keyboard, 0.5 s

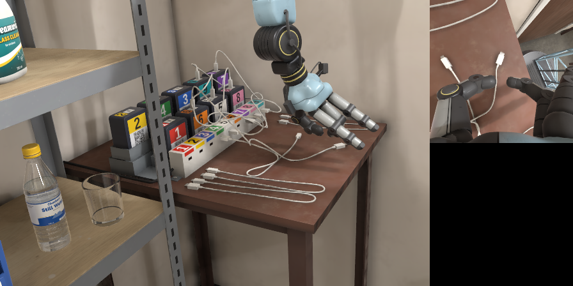R 242 431 1067, 43 89 16, 58 -14 -80, 19, tips 0 -22 158, 30 125 157, 0 20 160, -30 125 157. Base. Camera 484, -3 37 93, 100 9 0

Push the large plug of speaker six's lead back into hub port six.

> d14 f17 w13 e11
